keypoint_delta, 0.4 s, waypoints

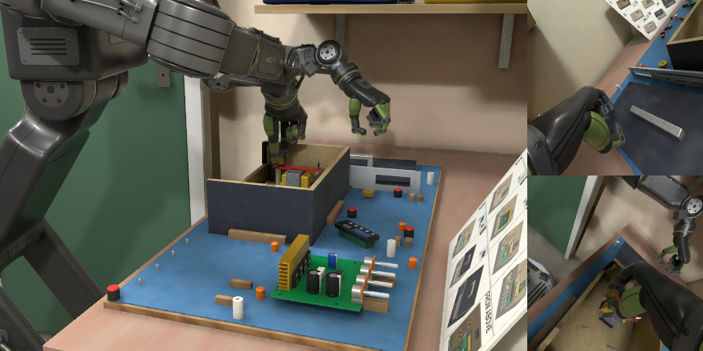R 24 300 1114, -1 100 -1, 18 1 98, 15, tips 17 33 123, 24 62 125, 6 64 125, -10 40 60, -21 40 54. L 245 304 1308, 12 98 -13, -67 18 72, 11, tips 18 -28 106, 18 -66 108, 6 -43 74, -10 -40 66, -22 -39 60. Base. Camera 390, 0 29 96, 100 1 0

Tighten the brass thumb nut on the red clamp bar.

R503499498498500518503500486t500516494i498490497m500489495r499502497l500502496 L501500499496501505502500498t500500500i500501500m500500500r500500500l500500500 B500499500
